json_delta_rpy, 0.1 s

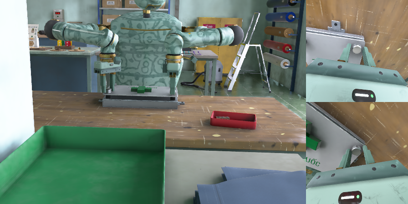R 507 -136 75, -1 0 -100, 77 -64 -1, 36. L 506 141 76, 1 1 -100, 100 -7 1, 36. Base. Camera 1954 113 377, -97 -4 -24, -4 100 2

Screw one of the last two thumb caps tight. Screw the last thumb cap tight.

{"right": {"position": {"x": -0.2, "y": -0.3, "z": 0.2}, "rotation": {"roll": 0.0, "pitch": 0.0, "yaw": 12.5}}, "left": {"position": {"x": -0.2, "y": 0.3, "z": -0.1}, "rotation": {"roll": -0.2, "pitch": 0.0, "yaw": 12.6}}}
